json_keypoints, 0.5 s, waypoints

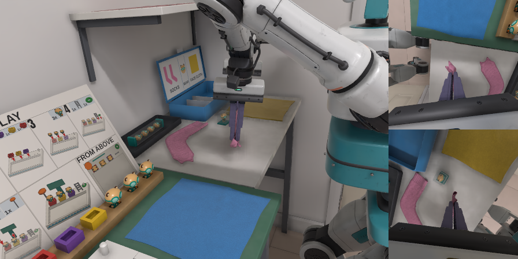R 447 -177 94, 7 9 -99, -96 -28 -9, 4. L 380 53 94, 12 -8 -99, 95 28 9, 4. Base. Camera 110 786 459, 44 -80 -40, -89 -45 -8
{"right": {"points": [438.0, -187.5, 213.4, 458.2, -173.9, 95.2, 435.0, -180.6, 93.0]}, "left": {"points": [365.1, 62.6, 212.9, 391.3, 56.2, 95.3, 368.1, 49.3, 93.1]}, "base": [0.0, 0.0, 0.000]}

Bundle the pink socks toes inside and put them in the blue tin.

{"right": {"points": [607.9, -159.2, 218.0, 653.9, -145.1, 107.3, 629.9, -152.0, 99.5]}, "left": {"points": [539.2, 92.6, 216.1, 590.3, 86.9, 106.9, 566.0, 79.6, 99.1]}}
